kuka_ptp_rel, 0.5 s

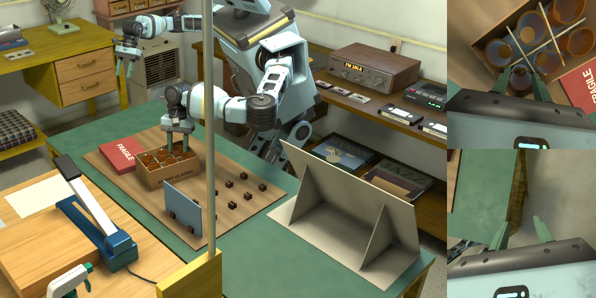R joints 85 68 -56 108 -95 70 -5, 532 -325 131, 38 33 -87, 66 -75 0, 50. L joints 103 56 -83 112 -105 94 109, 481 302 79, 10 13 -99, 81 -59 0, 44. Torso joints 434. Base. Camera 874 1667 966, -33 -78 -53, -92 39 0

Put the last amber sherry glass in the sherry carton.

L: PTP_REL {A1 -0.04, A2 -0.01, A3 0.06, A4 0.00, A5 -0.06, A6 0.03, A7 0.33}
L: GRIP(59.2)
